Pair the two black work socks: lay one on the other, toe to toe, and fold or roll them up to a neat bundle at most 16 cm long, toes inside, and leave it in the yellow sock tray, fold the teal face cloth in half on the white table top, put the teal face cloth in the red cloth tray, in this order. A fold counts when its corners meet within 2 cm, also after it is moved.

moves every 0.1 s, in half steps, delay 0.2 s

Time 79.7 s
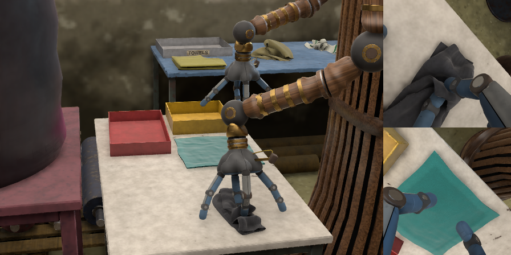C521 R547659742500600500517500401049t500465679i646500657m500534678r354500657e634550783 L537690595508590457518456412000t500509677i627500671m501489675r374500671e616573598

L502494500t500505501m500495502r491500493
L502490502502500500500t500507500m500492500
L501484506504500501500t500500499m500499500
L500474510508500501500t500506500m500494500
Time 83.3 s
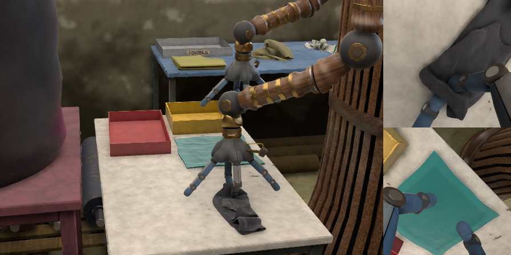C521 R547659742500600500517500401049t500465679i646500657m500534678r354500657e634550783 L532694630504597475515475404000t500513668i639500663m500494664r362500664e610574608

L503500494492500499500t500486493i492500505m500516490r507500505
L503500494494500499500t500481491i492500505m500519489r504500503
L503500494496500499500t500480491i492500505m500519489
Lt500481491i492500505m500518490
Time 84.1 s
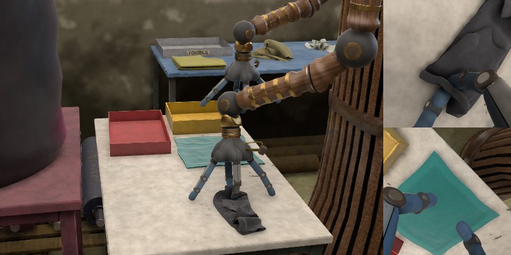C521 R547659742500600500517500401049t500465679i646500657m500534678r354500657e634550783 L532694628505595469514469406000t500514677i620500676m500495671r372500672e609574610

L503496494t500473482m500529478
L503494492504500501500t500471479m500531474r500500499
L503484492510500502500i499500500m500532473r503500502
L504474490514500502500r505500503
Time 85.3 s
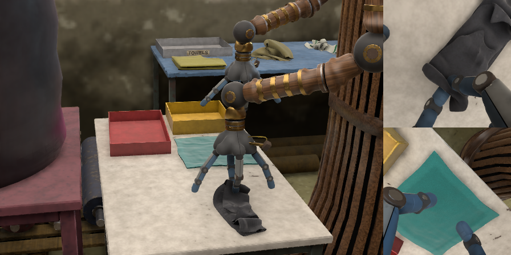C521 R547659742500600500517500401049t500465679i646500657m500534678r354500657e634550783 L532686625502599484515484402000t500513678i616500677m500494674r379500675e617573597

L503498496r502500501
L504494488504500501500
L505488479510500502500
L508480465518500503500r501500500
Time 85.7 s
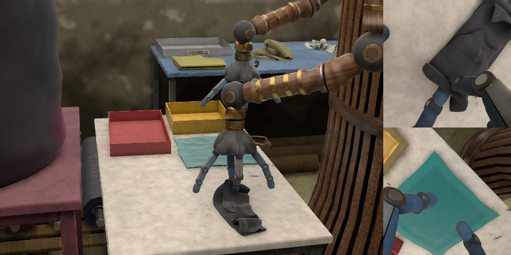C521 R547659742500600500517500401049t500465679i646500657m500534678r354500657e634550783 L533685624502599485515485402000t500513678i616500677m500494674r382500677e618573596

L510474449522500503500
L509472441524500504500r501500500
L510476437524498504500r501500500
L512482435524500504500
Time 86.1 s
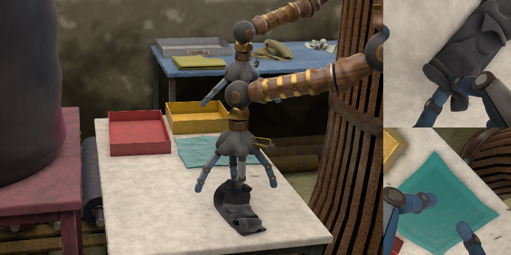C521 R547659742500600500517500401049t500465679i646500657m500534678r354500657e634550783 L534681617500600497515497401000t500513678i616500677m500494674r384500677e626571586

L512488435522500503500
L510500437521500505500e523486467
L512512439524500504500e514490474
L511520443524500504500e505496485
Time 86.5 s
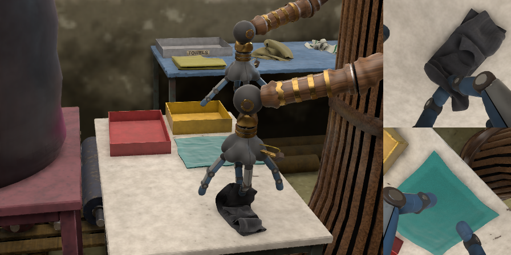C521 R547659742500600500517500401049t500465679i646500657m500534678r354500657e634550783 L536677603498599515515515402000t500513678i616500677m500494674r385500677e633568579

L509524447524498504500
L507528459524498504500
L507530471522500503500t500474481m500531475
L505524479516500503500t500478485i499500500m500526481
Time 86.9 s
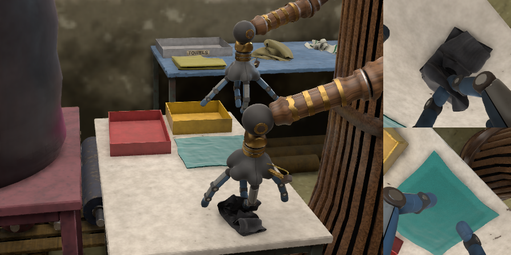C521 R547659742500600500517500401049t500465679i646500657m500534678r354500657e634550783 L538682592495594533515533407000t500512678i616500677m500494674r385500677e632567577

L502514488510500504500t500479486i500500501m500524483
L503506492504500503500t500485490i508500497m500516489r492500496
Lt500496497i517500491m500501499r480500489
L503496496t500509501i523500485m500485504r478500487
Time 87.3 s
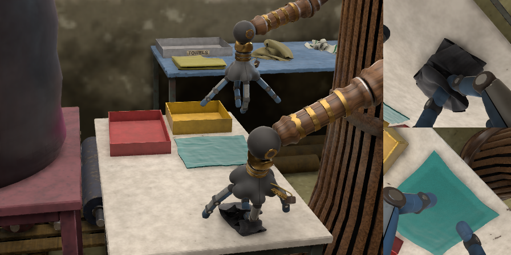C521 R547659742500600500517500401049t500465679i646500657m500534678r354500657e634550783 L538686588493590543513543411000t500513678i616500677m500494674r384500677e629568578

L503496496t500505501i521500485m500488505r479500486
L503498496t500511501i515500489m500482505r486500489
L503498496t500504501i508500494m500493502r491500493
L503494494498500500500t500507500i504500497m500492500
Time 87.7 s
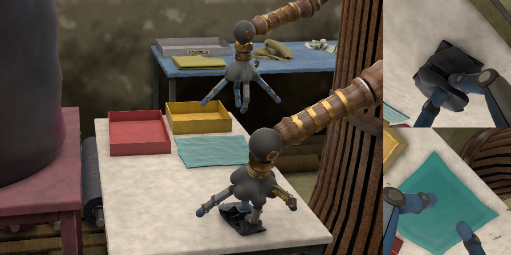C521 R547659742500600500517500401049t500465679i646500657m500534678r354500657e634550783 L538686587493590543513543411016t500519679i640500662m500483678r360500663e629568578

L504490490496500499500t500502500m500498500
L505484481490500498500t500507500i501500499m500493500
L504476472486500498500t500502500m500497500
L506466473482500497500t500507500m500493500
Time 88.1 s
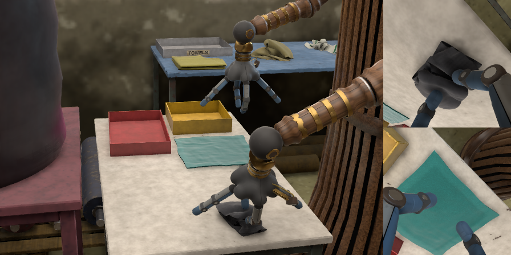C521 R547659742500600500517500401049t500465679i646500657m500534678r354500657e634550783 L539684584494592539514540409032t500526679i646500658m500475679r354500657e631567577

L507458471478500497500t500507500m500493500
L507448469476498496500
L509442469476496496500t500503500
L518448466479490495500
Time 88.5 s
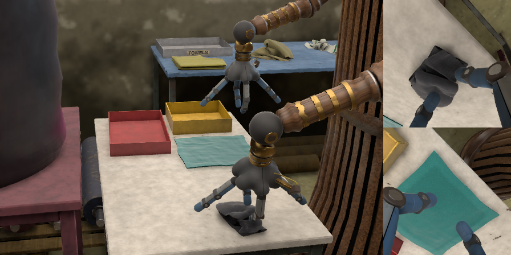C521 R547659742500600500517500401049t500465679i646500657m500534678r354500657e634550783 L540675577496597524515524404047t500534679i646500657m500467679r354500657e637565572

L529460458485482495500
L538474451490474496500
L545484448493468495500
L547488445495464495500e536488502
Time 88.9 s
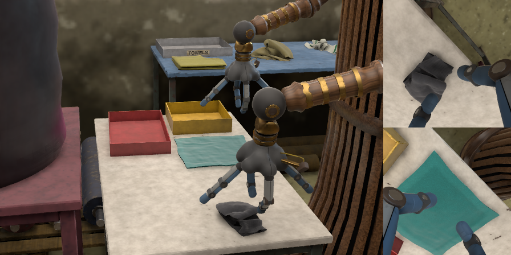C521 R547659742500600500517500401049t500465679i646500657m500534678r354500657e634550783 L545666569497599512526512404049t500535679i646500657m500466679r354500657e646562570

L547488445496464497500
L547490445496464497500
L547490445495464495500
L547488447495466495500
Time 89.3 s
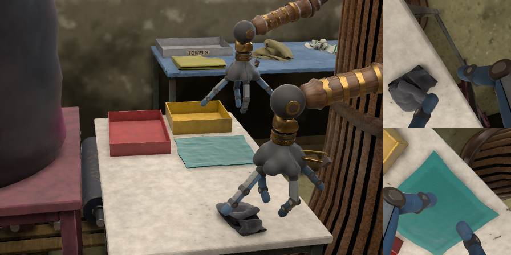C521 R547659742500600500517500401049t500465679i646500657m500534678r354500657e634550783 L556664555497600507554507416049t500535679i646500657m500466679r354500657e654559572

L545488446494466497500
L545490448494466497500
L542490452494468497500
L530492464496476497500
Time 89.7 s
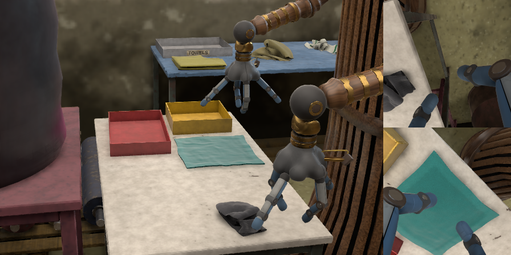C521 R547659742500600500517500401049t500465679i646500657m500534678r354500657e634550783 L565661544498600503573503431049t500535679i646500657m500466679r354500657e660558576

L520496479496486497500
L510498489498494498500
hold
hold
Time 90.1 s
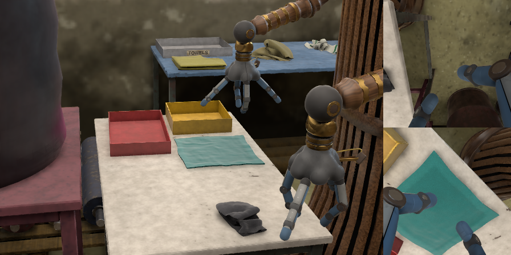C521 R547659742500600500517500401049t500465679i646500657m500534678r354500657e634550783 L571660537500600500583500444049t500535679i646500657m500466679r354500657e662558578

hold
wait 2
L500498502
L499498504
L500500502
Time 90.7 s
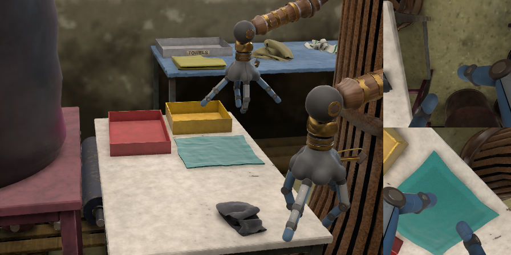C521 R547659742500600500517500401049t500465679i646500657m500534678r354500657e634550783 L571660537500600500583500444049t500535679i646500657m500466679r354500657e661558577

hold
hold
hold
L492502513500502500500
L483506528500506500500
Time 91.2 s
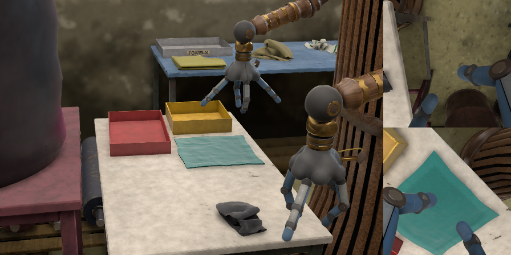C521 R547659742500600500517500401049t500465679i646500657m500534678r354500657e634550783 L571660537500600500583500444049t500535679i646500657m500466679r354500657e661558578

L468512550500514500500
L457516568500518500500
L449520579500520500500
L446520583500522500500
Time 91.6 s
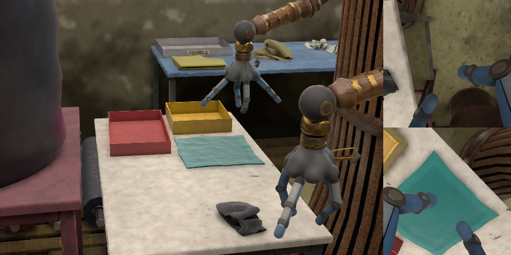C521 R547659742500600500517500401049t500465679i646500657m500534678r354500657e634550783 L564663547500600500577500437049t500535679i646500657m500466679r354500657e658560578

L446520585500522500500
L446522585500522500500
L447522581500522500500
L449522579500520500500
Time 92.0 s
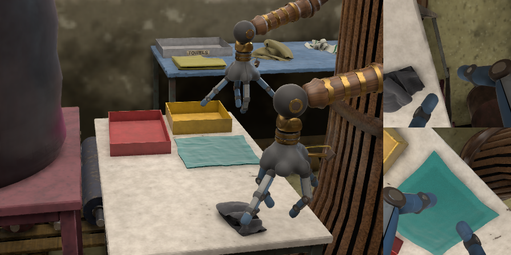C521 R547659742500600500517500401049t500465679i646500657m500534678r354500657e634550783 L554667563500600500567500426049t500535679i646500657m500466679r354500657e649564580

L454526574500516500500e456516511
L459528564500510502500
L467528553
L471526544
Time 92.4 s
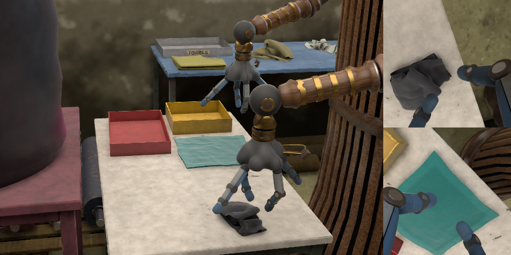C521 R547659742500600500517500401049t500465679i646500657m500534678r354500657e634550783 L541674582500600499556499417049t500535679i646500657m500466679r354500657e639568583

L481520531
L489514518
L496506510
hold
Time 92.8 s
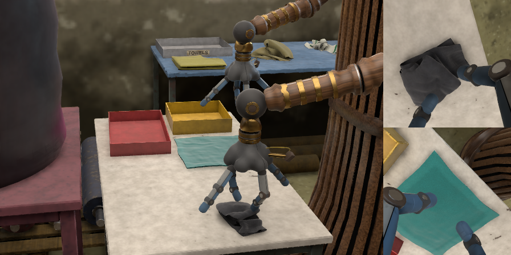C521 R547659742500600500517500401049t500465679i646500657m500534678r354500657e634550783 L536679589500600499556500417049t500535679i646500657m500466679r354500657e633570587

hold
hold
hold
hold
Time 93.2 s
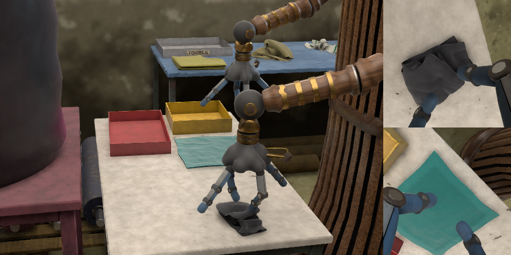C521 R547659742500600500517500401049t500465679i646500657m500534678r354500657e634550783 L536679590500600500555500417049t500535679i646500657m500466679r354500657e633570587

hold
L502500498
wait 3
L502500498502500500500t500501500m500499500
L504502499504500503500t500503500m500497500
L507504497507500505500m500496500
L509506495509500506500m500497500
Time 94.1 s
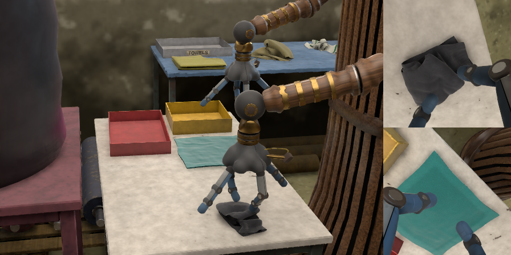C521 R547659742500600500517500401049t500465679i646500657m500534678r354500657e634550783 L537679590499600501555501417051t500536679i646500657m500465679r354500657e634570587

L509508495511500508500t500504500m500496500
L507510495511500508500t500503500
L507520495509500506500t500504500m500497500
L505532497507500505500t500502500m500498500
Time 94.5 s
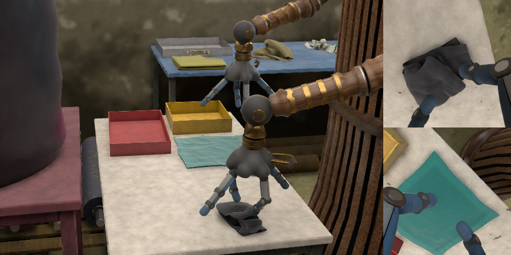C521 R547659742500600500517500401049t500465679i646500657m500534678r354500657e634550783 L538681589494599508555510417060t500540679i646500657m500461679r354500657e637569585

L502538498
L502538500t500499500m500501500
L502528502t500496499i498500502m500506498r501500501
L499516504502500502500t500498500i500500501m500502500r501500500
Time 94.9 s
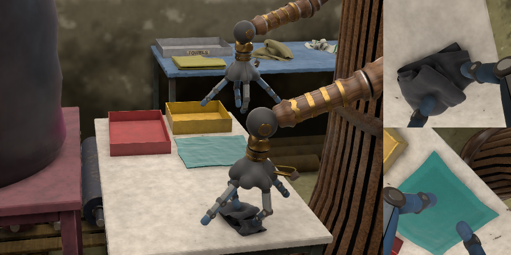C521 R547659742500600500517500401049t500465679i646500657m500534678r354500657e634550783 L538689589492599512555514418063t500542679i646500657m500459679r354500657e635569586

L499508504t500497499m500505499
L499502504504500503500t500488496i497500503m500516494r503500502
L499500504t500496501i500500499m500503501r497500497
L499500504504500503500m500501502
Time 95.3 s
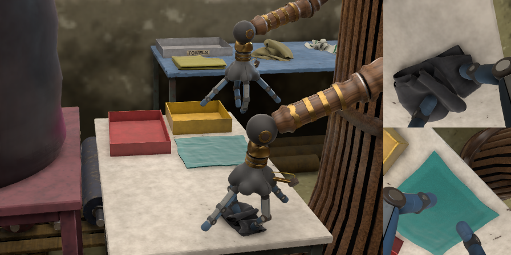C521 R547659742500600500517500401049t500465679i646500657m500534678r354500657e634550783 L538691590491599514554516418050t500536677i644500659m500466677r360500662e634570587

L497500506t500500503i503500497m500498504
L497500504504500503500t500497499i502500499m500502499
L497500506504500503500t500486494i497500503m500518492r498500498
L499500504506500503500t500495500i500500501m500504501r495500495
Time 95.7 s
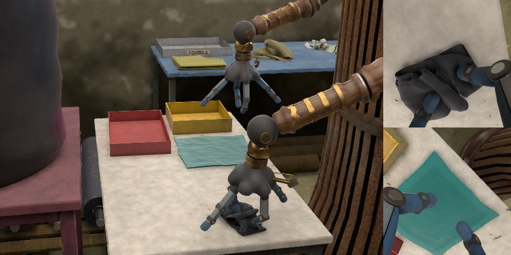C521 R547659742500600500517500401049t500465679i646500657m500534678r354500657e634550783 L537691591489598516554519418044t500532679i646500657m500469678r359500662e634570587

L499498504506500503500m500500503
L499498504505500505500t500501503m500497504
L497500504505500505500t500497501m500503501
L499500504506500503500t500493500
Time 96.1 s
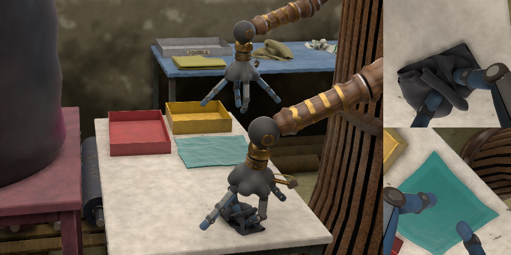C521 R547659742500600500517500401049t500465679i646500657m500534678r354500657e634550783 L536691592487597520554524419033t500527679i645500658m500474679r360500663e634570587

Lt500495500m500505500r494500495
L500500502t500495500m500505500
L500498502t500495500m500505500
L500496502t500495500m500505500
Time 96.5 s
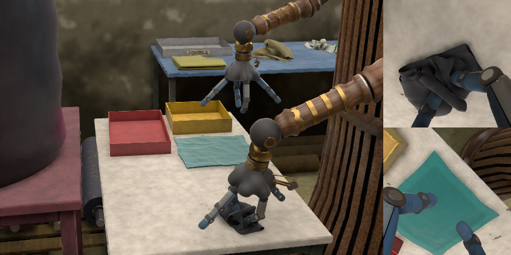C521 R547659742500600500517500401049t500465679i646500657m500534678r354500657e634550783 L536691593485596522553526420022t500521679i645500659m500479679r357500660e634570587

L499490504496500497500t500494500m500506500
L497482508491500494500t500494500m500506500
L494474509487500492500t500494499m500506499
L494470509487500492500t500493499m500507499
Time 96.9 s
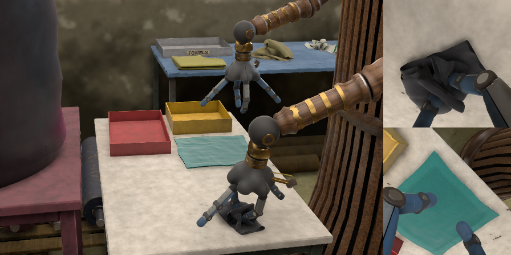C521 R547659742500600500517500401049t500465679i646500657m500534678r354500657e634550783 L535689594487597519554523419011t500515680i645500659m500484680r354500658e634570587

L495476507491500494500t500493499m500508499
L497484504495500495500t500495497m500508496
L500492502496500497500t500483490i498500501m500524485r503500502
L502498500t500472481i495500504m500540471r506500505
